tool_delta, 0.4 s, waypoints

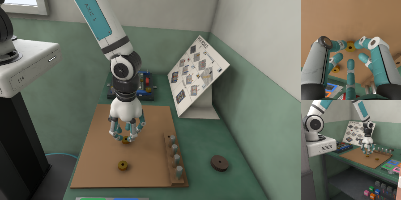R -50 447 446, 0 100 0, 92 0 -39, 37, tips 0 -27 146, 25 -9 146, 16 22 146, -16 21 147, -25 -8 147. Base. Camera 502, 4 56 83, 100 -8 0

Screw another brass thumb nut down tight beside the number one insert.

R499499531501501500505t500498500i502500500m501502500r499502500l498499500 B500500500
